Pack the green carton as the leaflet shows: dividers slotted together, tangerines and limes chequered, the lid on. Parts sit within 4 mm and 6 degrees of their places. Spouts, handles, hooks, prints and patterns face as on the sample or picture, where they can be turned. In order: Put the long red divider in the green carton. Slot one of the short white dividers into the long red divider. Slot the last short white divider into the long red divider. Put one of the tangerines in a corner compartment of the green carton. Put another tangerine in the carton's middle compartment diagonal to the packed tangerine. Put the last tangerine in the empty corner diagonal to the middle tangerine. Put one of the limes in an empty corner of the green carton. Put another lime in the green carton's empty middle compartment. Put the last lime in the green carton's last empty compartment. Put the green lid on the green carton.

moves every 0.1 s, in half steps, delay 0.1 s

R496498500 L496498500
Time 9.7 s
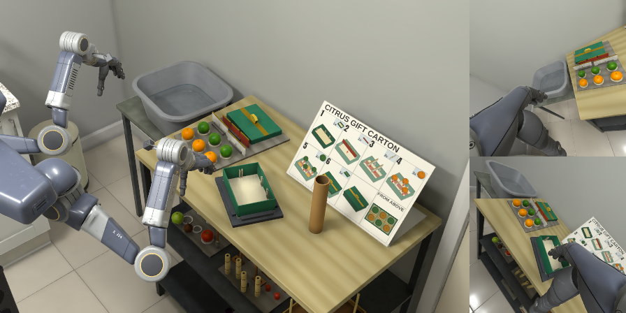C540 R473807582500600500547500588096t515488623i521606624m504606625r487607622l472604602e451807502 L401776667500600500453500412096t515512623i521394624m504394625r487393622l472396602e370777592

B502500497
B506499490
L498500500 B511497480
B517496469
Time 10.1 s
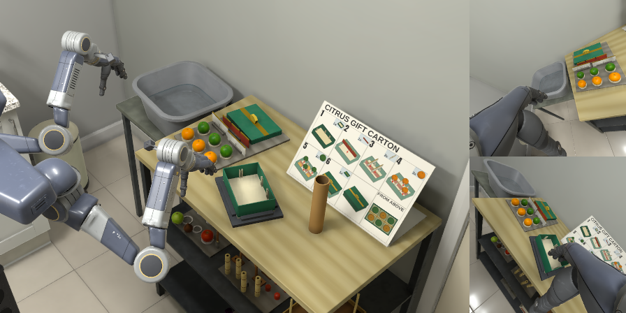C540 R475806580500600500549500587096t515488623i521606624m504606625r487607622l472604602e451807502 L404776667500600500451500413096t515512623i521394624m504394625r487393622l472396602e372777593

B523495460
B528493452
B532492444
B535491438
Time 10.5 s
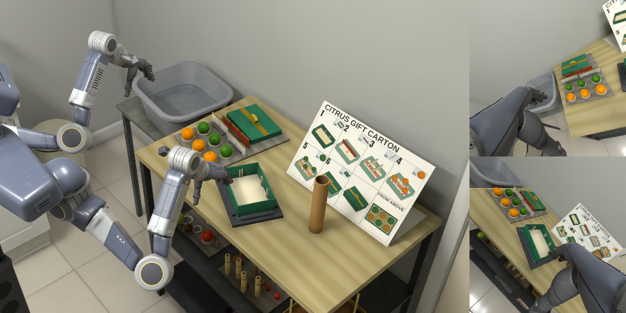C540 R487807569500600500560500580096t515488623i521606624m504606625r487607622l472604602e453807495 L429776665500600500440500420096t515512623i521394624m504394625r487393622l472396602e385777595

B538490432
B540488428
B542488424
B543488423
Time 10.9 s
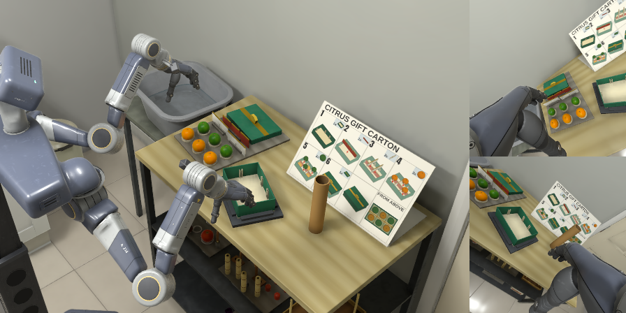C540 R503807548500600500576500565096t515488623i521606624m504606625r487607622l472604602e454807483 L467776654500600500424500435096t515512623i521394624m504394625r487393622l472396602e408777595

B543488422
B543488423
B542489426
B539489430
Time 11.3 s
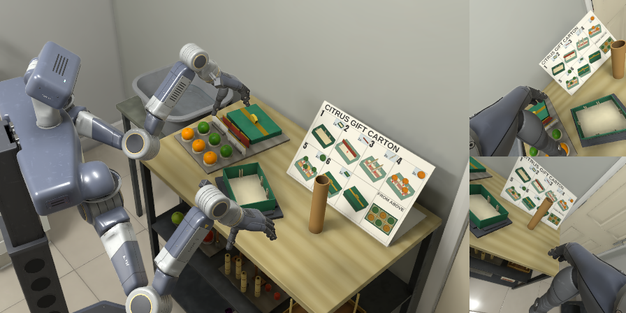C540 R516807520499600500589500545096t515488623i521606624m504606625r487607622l472604602e452807469 L506776632499600500411499455096t515512623i521394624m504394625r487393622l472396602e435777589

B536490434
B534491440
B530492447
B525494455
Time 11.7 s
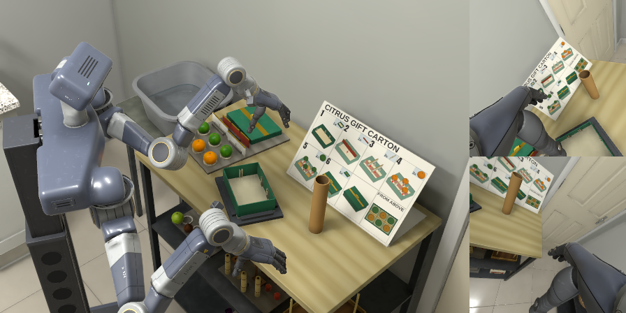C540 R521807496500600500596500526096t515488623i521606624m504606625r487607622l472604602e448807458 L533776607499600500404500474096t515512623i521394624m504394625r487393622l472396602e456777579

B520496463
B515497473
B510497483
hold
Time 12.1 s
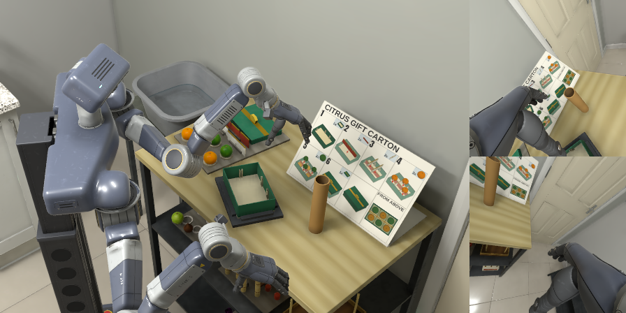C540 R521807483500600500599500516096t515488623i521606624m504606625r487607622l472604602e445807453 L545776593499600500401500484096t515512623i521394624m504394625r487393622l472396602e466777572

hold
R496498502
hold
hold
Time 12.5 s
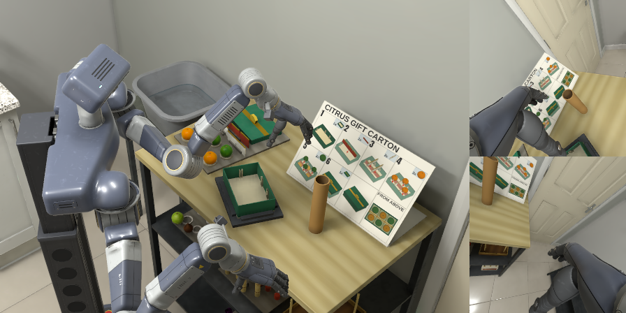C540 R521806483500600500599500516096t515488623i521606624m504606625r487607622l472604602e444807452 L545776592500600500401500484096t515512623i521394624m504394625r487393622l472396602e467777571

hold
R498498502
R496492502
R496486502e500488500 Le498498498
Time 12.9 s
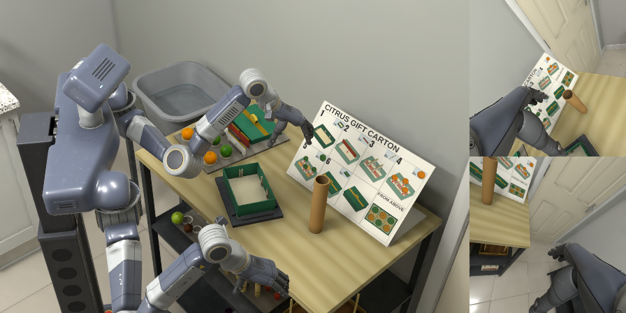C540 R521807483499600500599500516096t515488623i521606624m504606625r487607622l472604602e444807452 L546776592499600500401500484096t515512623i521394624m504394625r487393622l472396602e467777571

R498480502e500482502 L496500504e496496498
R498476502e500478502 Le496496498
R498472502e500474500 Le494496497
R498468502e500470500 Le494492497
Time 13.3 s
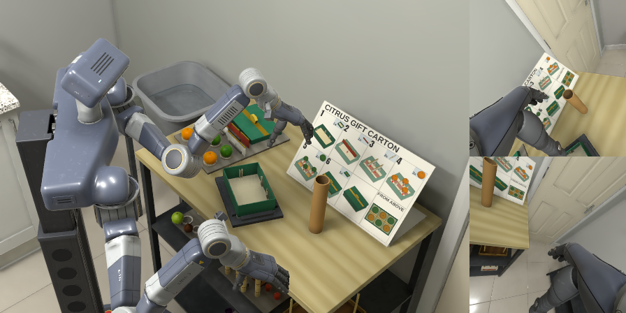C540 R521802483500600500599500516096t515488623i521606624m504606625r487607622l472604602e444803452 L546776592500600500401500484096t515512623i521394624m504394625r487393622l472396602e467776570

R496464502e500466500 Le492492497
R496462502e500464500 L496500502e492490497
R498458502e502462500 L496500502e490490497
R498456504e502460500 Le490488499
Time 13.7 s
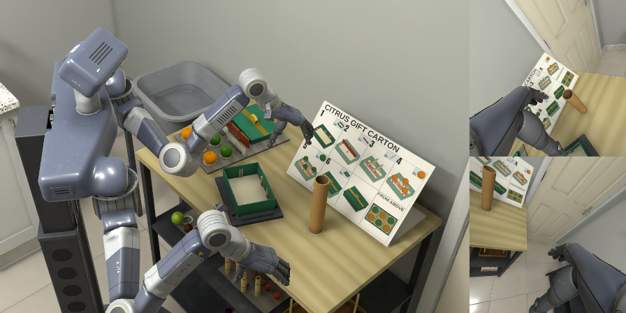C540 R521794482500600500599500516096t515488623i521606624m504606625r487607622l472604602e444795452 L545776592500600500401500484096t515512623i521394624m504394625r487393622l472396602e465775569

R498458504e500458500 Le490488499
R498460502e500460500 Le490488499
R496460502e500462500 Le490488499
R496462502e500464502 Le492488501
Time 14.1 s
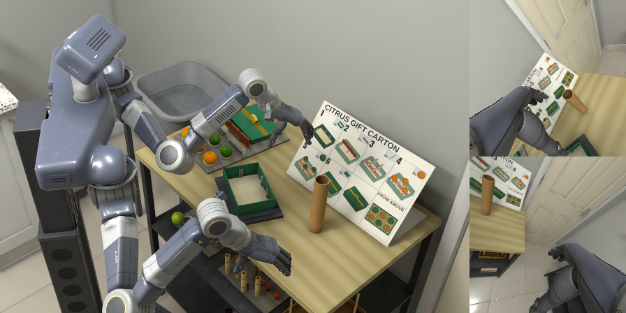C540 R521786483500600500599500516096t515488623i521606624m504606625r487607622l472604602e444786452 L546776592500600500401500484096t515512623i521394624m504394625r487393622l472396602e463772569

R498466502e502468502 Le492488501
R498470502e502472500 L498498502e494488501
R498474502e502476500 Le494490501
R498478502e502480500
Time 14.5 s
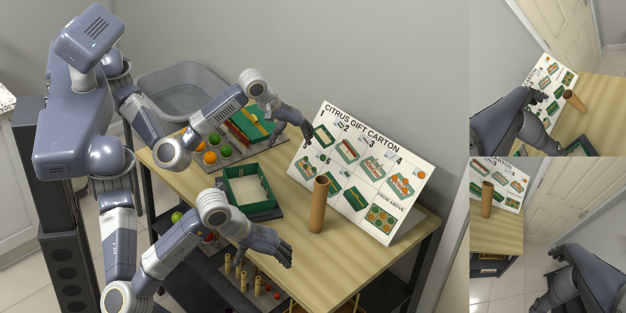C540 R521778482500600500599500516096t515488623i521606624m504606625r487607622l472604602e444779452 L546776592499600500401500484096t515512623i521394624m504394625r487393622l472396602e461769569

R496486504e502488500 L496496502
R496492504e500494500
hold
hold
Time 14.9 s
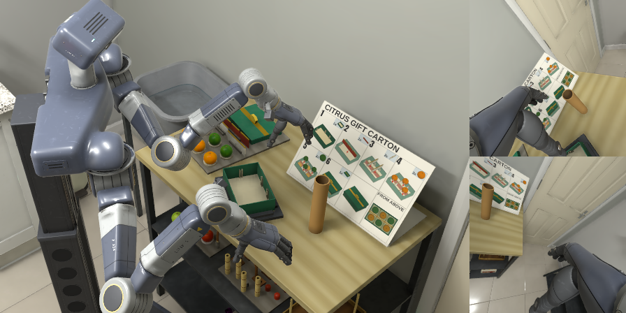C540 R521775483500600500599500516096t515488623i521606624m504606625r487607622l472604602e444776452 L545776592500600500401500484096t515512623i521394624m504394625r487393622l472396602e460768569

R498498502
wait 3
Li501500500r500508501l500501501
Li502500500m501500500r500538496l502520507
Li502500500m502500500r502563471l505552499
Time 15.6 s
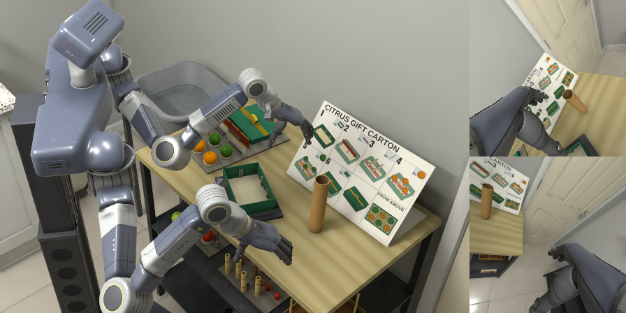C540 R521775483500600500599500516096t515488623i521606624m504606625r487607622l472604602e444776452 L545776592500600500401500484096t515512623i521394624m504394625r488395622l472396602e460768569

Lr502554450l507563471
Lr503528451l505542452
Ll502514460
Ll500500484
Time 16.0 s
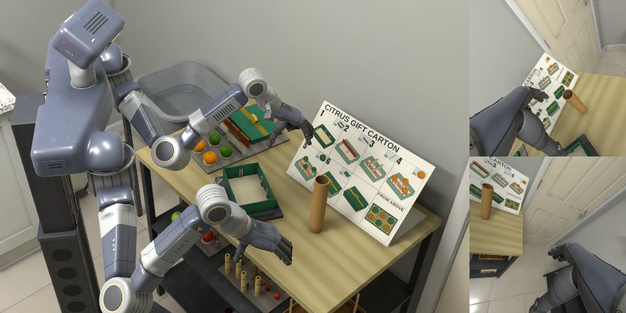C540 R521775483500600500599500516096t515488623i521606624m504606625r487607622l472604602e444776452 L545776592500600500401500484096t515512623i523394624m506394625r490460572l479462570e460768569

Lr500499497l501500498
L492508517500498500500t500492501i501511501m500508500r500499498l501500497
L481522546500496500500t500488501i501515501m500512500
L473534570500494500500t500488501i500514500m500512500
